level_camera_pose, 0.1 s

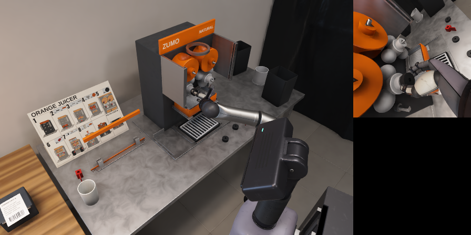R 88 756 1004, -66 0 75, 58 63 52, 26, tips 14 17 104, 21 56 105, 6 57 105, -9 36 47. Base. Camera 1775, 0 68 74, 100 0 0
R522689501434500575558563552026t500500500i500500500m500500500r500500500 B500500500

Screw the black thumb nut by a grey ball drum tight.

R522689500434500575522595520012t503528490i497486495m499486494
